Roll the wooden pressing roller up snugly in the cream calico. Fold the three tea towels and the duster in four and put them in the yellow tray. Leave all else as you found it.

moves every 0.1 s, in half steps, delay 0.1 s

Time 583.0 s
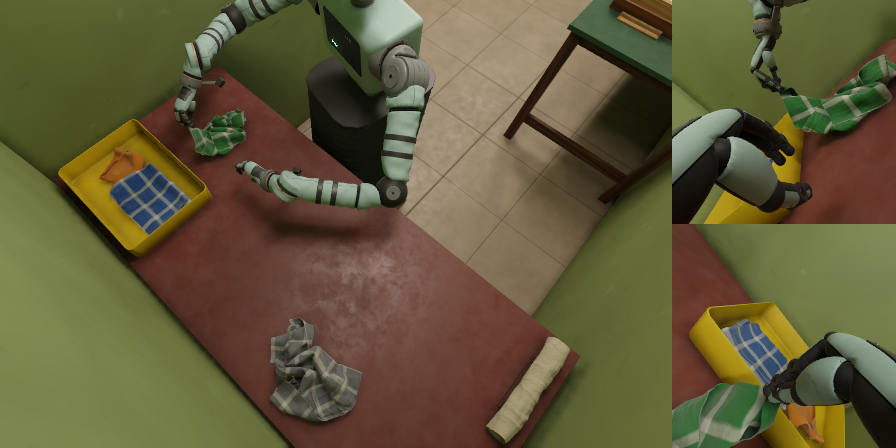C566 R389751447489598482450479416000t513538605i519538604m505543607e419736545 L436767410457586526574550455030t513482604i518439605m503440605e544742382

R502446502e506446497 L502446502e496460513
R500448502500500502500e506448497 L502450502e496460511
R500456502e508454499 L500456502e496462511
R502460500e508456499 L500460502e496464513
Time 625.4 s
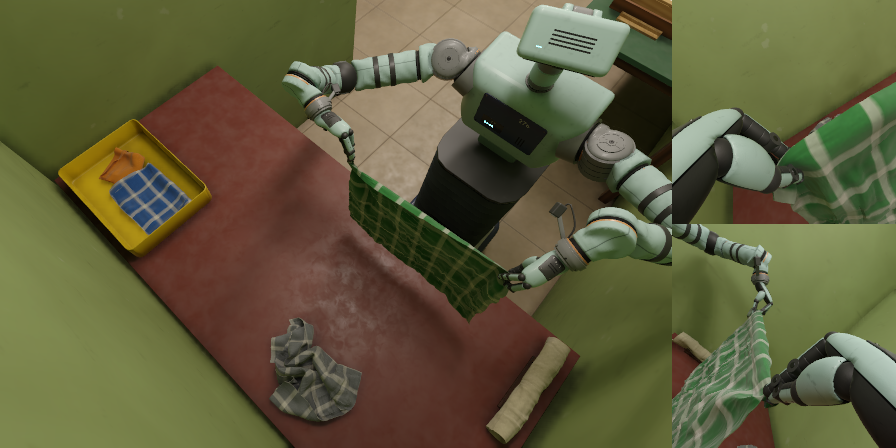C566 R512696380532582453547443433000t512537605i519538604m505545608e509720464 L591695306464593511567517572000t513466605i519459605m503462605e694681317

Re495506495 Le493512495
R500500502
hold
hold
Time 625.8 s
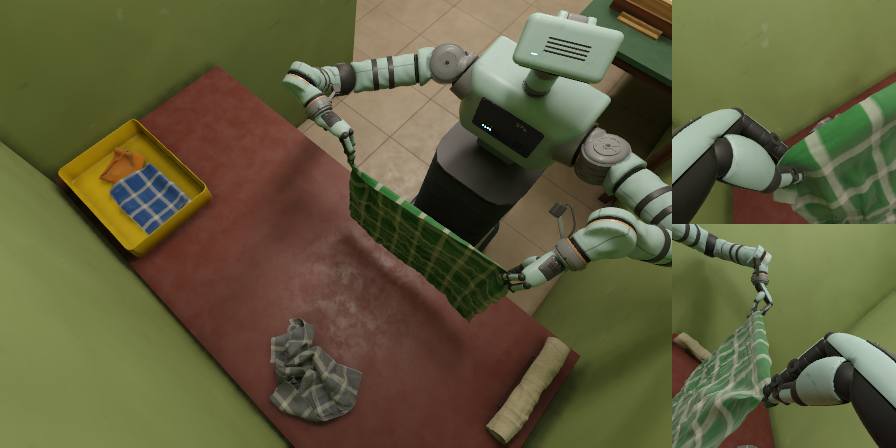C566 R512696380533582453547443433000t512537605i519538604m505545608e508721464 L591695306464593511567517572000t513466605i519459605m503462605e694683317

hold
hold
hold
hold
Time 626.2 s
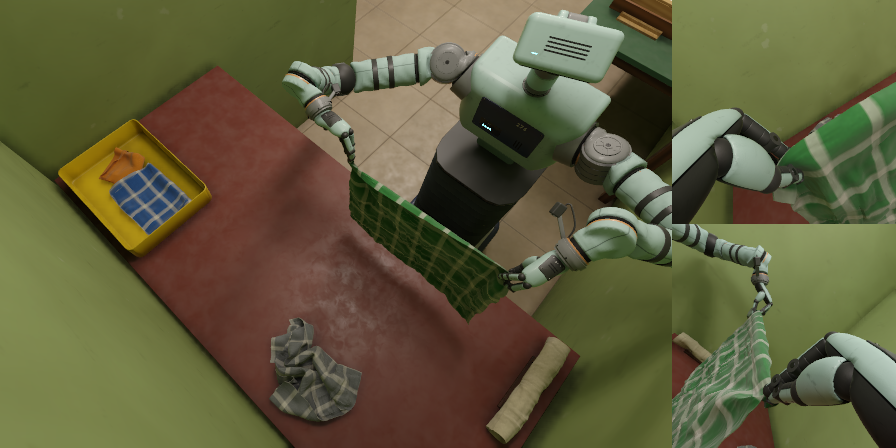C566 R512696380533582453547443433000t512537605i519538604m505545608e508721464 L591695306464593511567517572000t513466605i519459605m503462605e694683317

hold
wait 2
R506498509 L504498510502500498500
R509498519 L507498519505500495500
R511500529500502500500 L511500529509500492500
